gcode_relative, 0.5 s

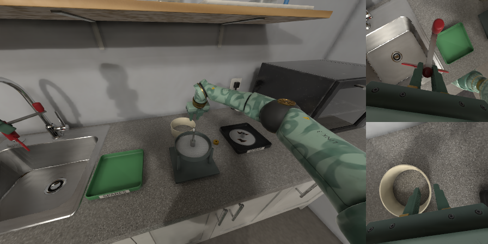R 700 -231 91, 37 2 -93, 1 -100 -1, 31. L 516 368 281, 24 -23 -94, -68 -74 1, 19. Base. Head -15 35. Camera 153 -22 479, 79 -21 -58, -25 -97 0

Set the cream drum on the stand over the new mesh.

T1 G91 G1 X5.5 Y-2.4 Z-4.6 A0.0 B0.2 C-0.3 S27.5
T2 G91 G1 X0.0 Y0.0 Z0.0 A0.0 B0.0 C0.0 S0.1
